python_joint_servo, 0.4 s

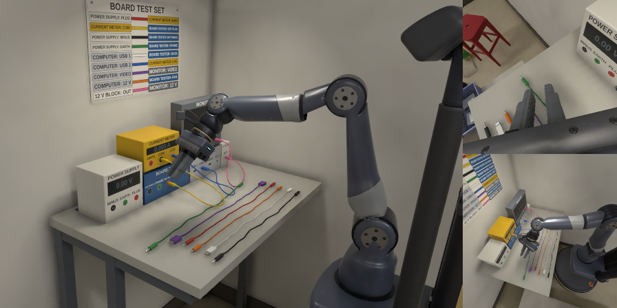R joints -13 24 73 39 62 -69, 555 238 171, 24 62 -75, 94 -35 1, 17. Torso joints 275. Base. Camera -85 1008 569, 49 -81 -32, -85 -53 6
arm.servo_j([-0.221, 0.427, 1.282, 0.677, 1.080, -1.211])
arm.gripper.move(0.017)
torso.move(0.275)
base.move(0.000, 0.000, 0.000)

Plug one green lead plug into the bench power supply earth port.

arm.servo_j([-0.335, 0.579, 1.211, 0.743, 1.138, -1.422])
